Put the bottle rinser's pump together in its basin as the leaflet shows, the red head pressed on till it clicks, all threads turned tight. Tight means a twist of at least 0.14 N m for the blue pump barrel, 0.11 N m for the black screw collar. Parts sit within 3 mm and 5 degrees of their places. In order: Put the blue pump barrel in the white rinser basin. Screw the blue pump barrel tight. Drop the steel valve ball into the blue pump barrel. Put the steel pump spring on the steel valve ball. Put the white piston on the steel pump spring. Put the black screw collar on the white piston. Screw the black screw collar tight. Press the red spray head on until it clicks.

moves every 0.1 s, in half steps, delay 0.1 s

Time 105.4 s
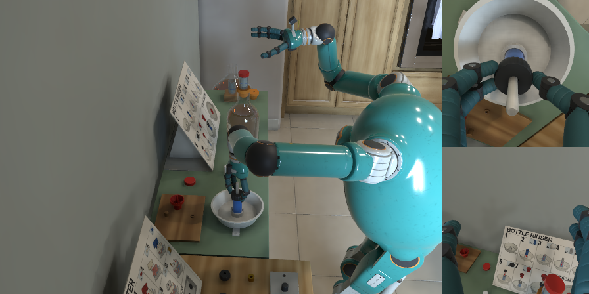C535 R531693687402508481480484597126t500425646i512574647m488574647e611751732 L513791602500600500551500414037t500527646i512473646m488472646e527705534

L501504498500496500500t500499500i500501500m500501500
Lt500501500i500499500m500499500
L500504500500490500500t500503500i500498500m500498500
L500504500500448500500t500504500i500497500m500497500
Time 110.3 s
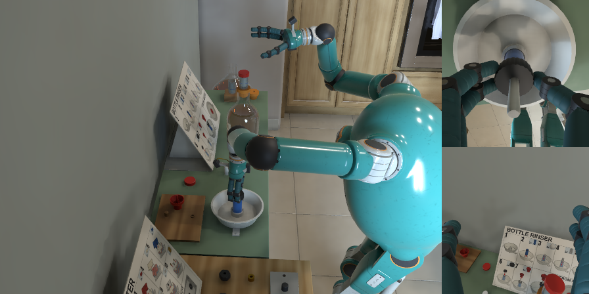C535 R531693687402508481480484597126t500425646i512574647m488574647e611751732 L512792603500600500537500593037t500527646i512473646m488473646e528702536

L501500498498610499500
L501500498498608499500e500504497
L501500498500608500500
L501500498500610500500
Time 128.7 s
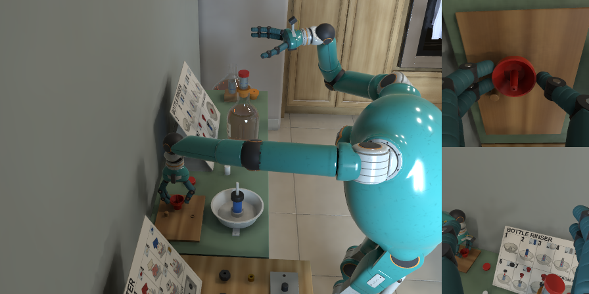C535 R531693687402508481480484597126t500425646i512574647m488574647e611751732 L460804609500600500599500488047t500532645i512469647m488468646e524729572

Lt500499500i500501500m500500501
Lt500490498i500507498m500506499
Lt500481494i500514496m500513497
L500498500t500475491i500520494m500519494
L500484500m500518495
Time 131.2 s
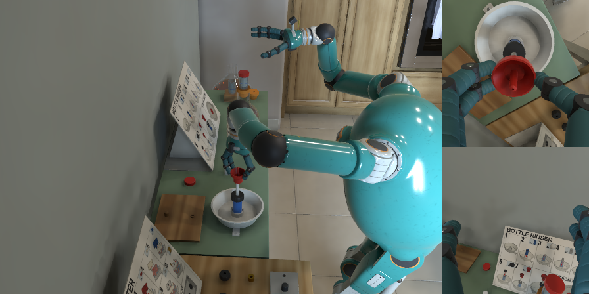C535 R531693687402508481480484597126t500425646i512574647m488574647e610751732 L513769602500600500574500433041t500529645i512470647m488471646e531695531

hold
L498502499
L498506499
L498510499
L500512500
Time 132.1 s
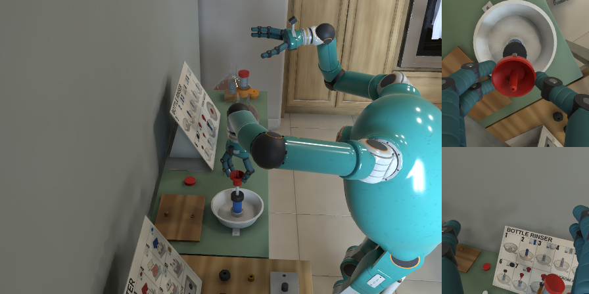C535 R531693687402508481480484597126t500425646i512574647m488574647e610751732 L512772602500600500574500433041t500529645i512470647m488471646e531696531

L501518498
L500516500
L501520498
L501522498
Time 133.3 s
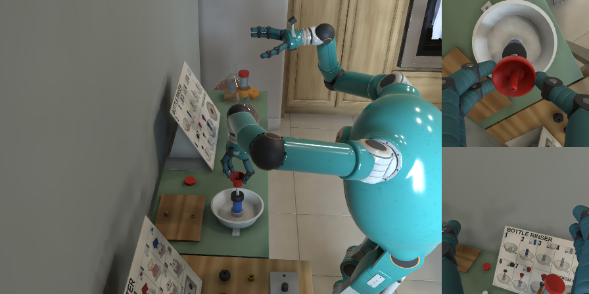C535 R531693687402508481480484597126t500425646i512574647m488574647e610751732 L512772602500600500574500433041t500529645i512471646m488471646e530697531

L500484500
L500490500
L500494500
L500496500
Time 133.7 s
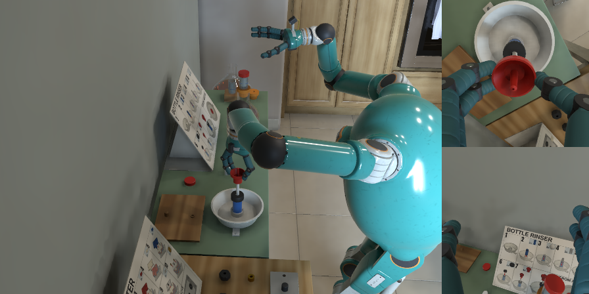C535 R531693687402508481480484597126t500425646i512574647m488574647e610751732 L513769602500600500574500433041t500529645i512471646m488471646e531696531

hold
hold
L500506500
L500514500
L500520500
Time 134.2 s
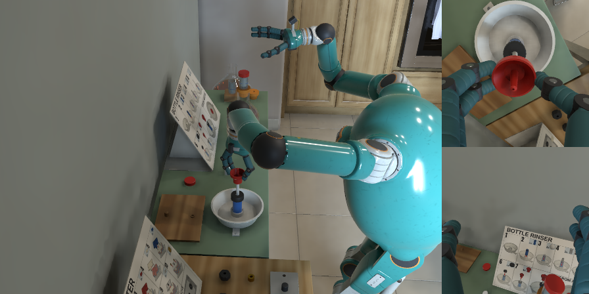C535 R531693687402508481480484597126t500425646i512574647m488574647e610751732 L512770602500600500574500433041t500529645i512471646m488472646e531696531

L500522500
L500518500
L500510500
hold
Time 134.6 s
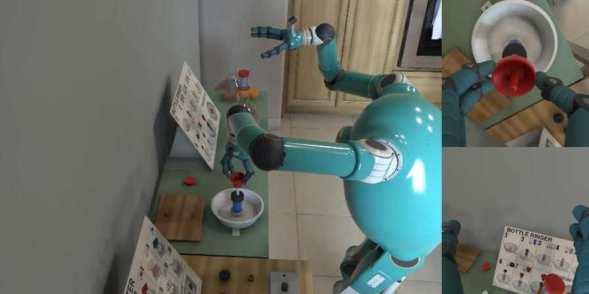C535 R531693687402508481480484597126t500425646i512574647m488574647e610751732 L512774602500600500574500433041t500529645i512471646m488472646e530698531

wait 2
Lt500488497i500511498m500510498
Lt500501500i500501500m500501500
Lt500501500i500499500m500499500
L500496500t500502500i500497500m500497500
L500484500t500502500i500496500m500496500e507484495
L500466500504494501500t500508500i500492500m500492500
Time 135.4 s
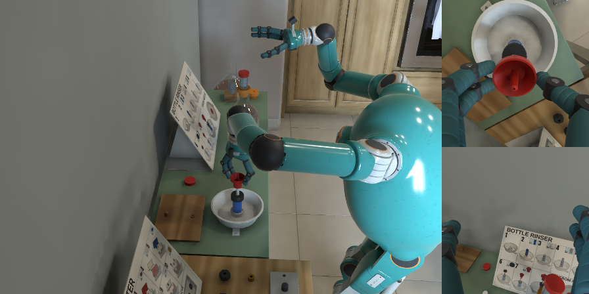C535 R531693687402508481480484597126t500425646i512574647m488574647e610751732 L512773602500600500574500433045t500532645i512469647m488470647e530698531

L497444495516478500500t500515500i500486500m500486500
L493432486528460501500t500513500i500488500
L481446470537446497500
L467472456543438492500
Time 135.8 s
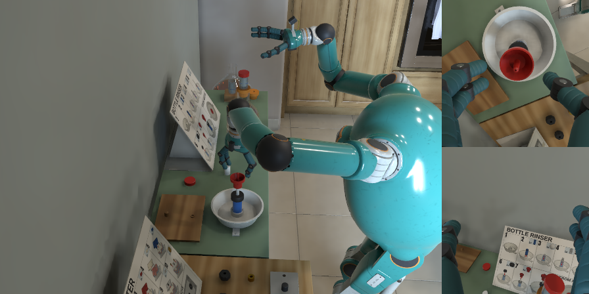C535 R531693687402508481480484597126t500425646i512574647m488574647e611751732 L511762601498599511584507447069t500544646i512457647m488458647e535694524

L460488448547436485500
L460494448548438481500
L458498448548440478500
L456498447548446475500
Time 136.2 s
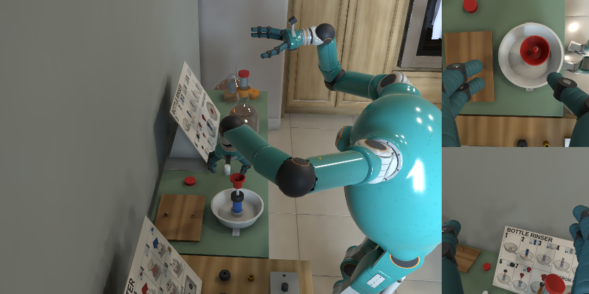C535 R531693687402508481480484597126t500425646i512574647m488574647e611751732 L503758592495590543600508495075t500546645i512454647m488455647e547699504

L456498447542456473500
L461498451534466476500
L469498463521478484500
L478498476512488492500
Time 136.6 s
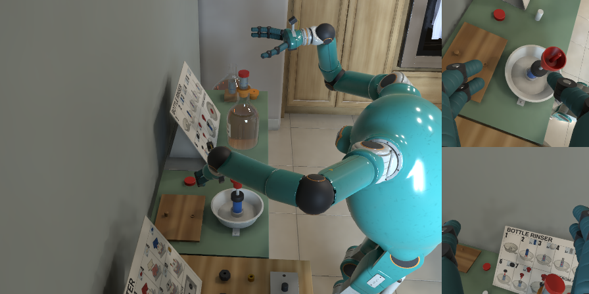C535 R531693687402508481480484597126t500425646i512574647m488574647e611751732 L494757581492574567594484529075t500547645i512454647m488455647e556702494

L491498489
L497500497
L500500500
hold
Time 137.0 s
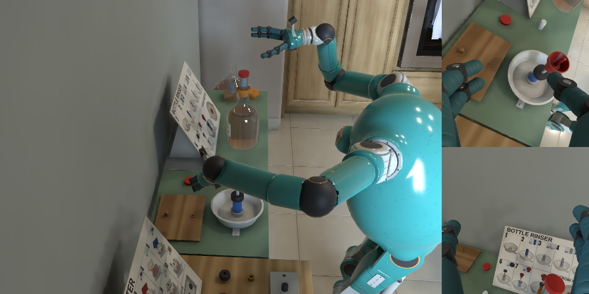C535 R531693687402508481480484597126t500425646i512574647m488574647e611751732 L491756577491571570592479533075t500547645i512454647m488455647e557703493

hold
hold
hold
hold
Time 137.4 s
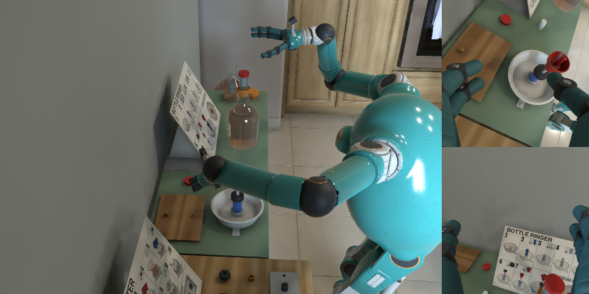C535 R531693687402508481480484597126t500425646i512574647m488574647e611751732 L491756577491571570592479533075t500547645i512454647m488455647e557703493

hold
hold
hold
hold
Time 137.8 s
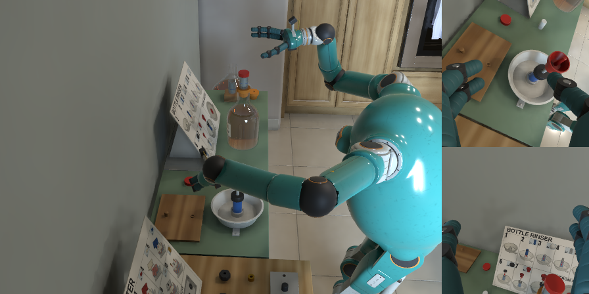C535 R531693687402508481480484597126t500425646i512574647m488574647e611751732 L491756577491571570592479533075t500547645i512454647m488455647e557703493

done
